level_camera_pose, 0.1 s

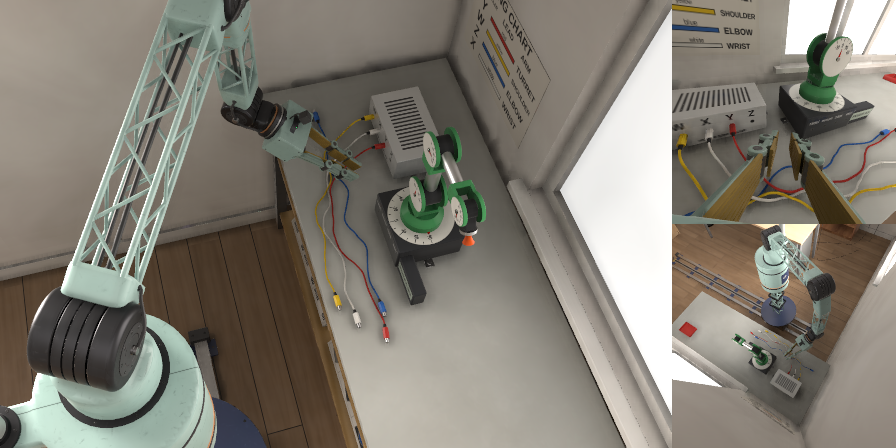R 116 1624 1039, 80 58 -16, -21 2 -98, 23. Base. Camera 1718, 4 88 47, 100 -5 0
R529906510580558484479502402023 B500500500

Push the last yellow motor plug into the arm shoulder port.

R528906500576558470463501407023
